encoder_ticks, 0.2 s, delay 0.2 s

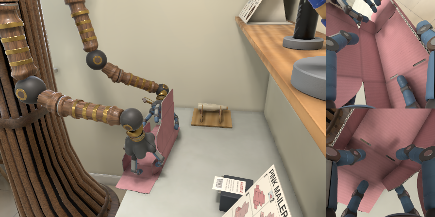R joints 8 0 -4 85 26 -86 8, 538 -156 826, 3 43 -90, 97 -25 -8, 91, tips 0 -54 179, 55 0 179, 0 56 179, -55 0 179. L joints -35 11 67 60 49 -95 -41, 548 110 844, 13 -90 -41, -98 -7 -17, 168, tips 0 103 182, 72 0 183, 3 -85 185, -74 -1 182. Torso joints 630. Base. Camera 804 -1079 1490, -18 90 -40, 98 19 -2
2142,2046,2007,3016,2340,1075,2144,91,0,-54,179,55,0,179,0,56,179,-55,0,179,1645,2177,2815,2731,2605,967,1580,168,0,103,182,72,0,183,3,-85,185,-74,-1,182,630,0,0,2048

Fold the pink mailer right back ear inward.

2114,2027,1978,3050,2307,1084,2390,88,0,-54,179,55,0,179,1,53,179,-55,0,179,1657,2183,2815,2718,2600,966,1571,167,0,101,182,76,0,182,2,-88,184,-87,-1,181,630,0,0,2048
